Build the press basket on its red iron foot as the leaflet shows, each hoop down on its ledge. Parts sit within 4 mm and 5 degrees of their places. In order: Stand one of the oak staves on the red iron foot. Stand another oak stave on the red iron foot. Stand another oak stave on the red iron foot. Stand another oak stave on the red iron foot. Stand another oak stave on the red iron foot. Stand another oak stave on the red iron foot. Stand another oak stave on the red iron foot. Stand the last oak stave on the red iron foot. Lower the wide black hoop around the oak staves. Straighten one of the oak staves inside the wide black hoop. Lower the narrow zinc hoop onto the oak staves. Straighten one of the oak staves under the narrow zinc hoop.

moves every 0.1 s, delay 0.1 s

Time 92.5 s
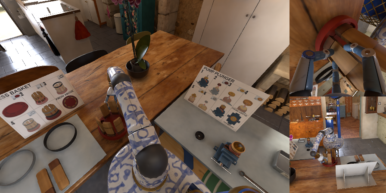C550 R445674379504571429499429429037t500481642i529509644m471508644e471595356

R500501502t500486504i497505500m503505500
R500502503t500481505i504510502m495510502
R500502503t500485503i505510502m494511502
R500502503i505508501m494509501
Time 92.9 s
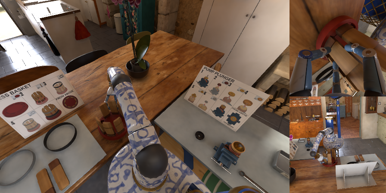C550 R445674379504571429499429429050t500468645i531513645m469512645e471597356

R500501503i503504501m498505501
R500501503i501501500m500502500
R500496504
R500491505
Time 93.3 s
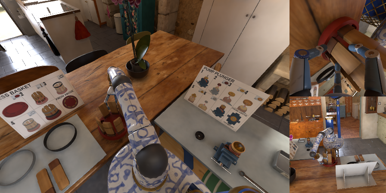C550 R445675381504571429499429429064t500461646i535520647m465520647e471599356

R500487507
R500486508
R499484509502499500500
R498482510505498500500
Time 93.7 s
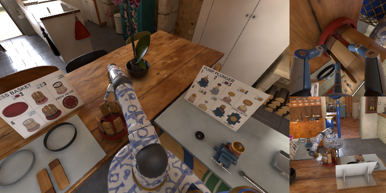C550 R445670384504571429499429429064t500461646i535520646m466520646e472600357

R496474511509496499500
R494466512513494498500
R488455507517490496500
R481448498519485493500
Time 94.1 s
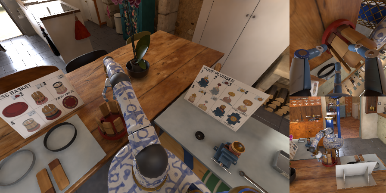C550 R443657389510581442503442419064t500460646i535520646m466520646e468587352

R474450480518482490500
R469458462516480488500
R468467450515480489500e472450440
R468476444517481491500e479454436
